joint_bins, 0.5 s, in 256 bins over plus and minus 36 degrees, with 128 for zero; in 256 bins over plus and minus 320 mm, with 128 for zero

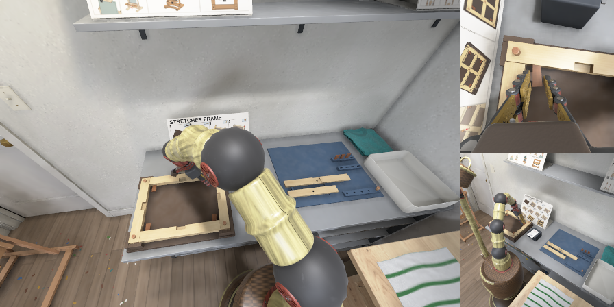R joints -40 24 24 85 -25 59 127, 535 300 870, 11 -37 -92, -95 -31 1, 26. Torso joints 126. Base. Camera 55 196 1615, 66 -1 -75, -1 -100 0

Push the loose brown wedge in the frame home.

128 126 128 128 142 122 124 50 128 128 128 128
